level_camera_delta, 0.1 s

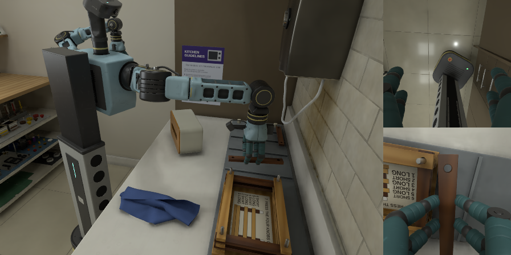R 205 453 696, 1 100 0, 5 0 100, 16, tips 18 -16 130, 19 16 131, -19 15 131, -19 -17 130. L -415 341 1481, 0 100 0, 98 0 -17, 112, tips 19 66 131, 19 -66 131, -19 -66 131, -19 66 131. Base. Camera 563, 1 45 90, 100 -2 0

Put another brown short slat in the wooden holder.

R488498459499515500485t500518492i500471485m500472485r500526487 L500500500 B500500500
